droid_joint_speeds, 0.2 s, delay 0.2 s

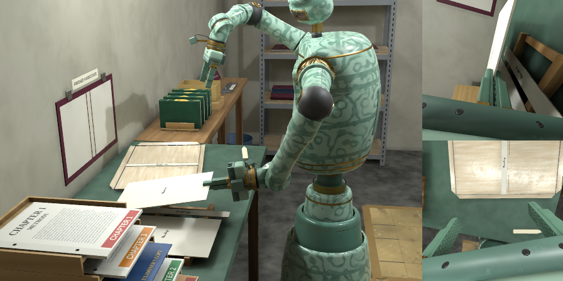R joints 129 6 -101 92 -100 88 -145, 463 58 340, 28 12 -95, 38 -93 0, 110. L joints 47 96 -106 120 -50 -75 81, 371 486 110, 98 10 -15, -15 -2 -99, 1. Torso joints 336. Base. Camera 34 1959 749, 20 -93 -31, -98 -20 -3

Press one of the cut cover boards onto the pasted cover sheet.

[0.00, 0.00, 0.00, 0.00, 0.00, 0.00, 0.00, 0.00, 0.02, -0.59, 0.19, 0.27, 0.79, -0.54, -0.58, 1.00, 0.000, 0.000, 0.000, 0.00]
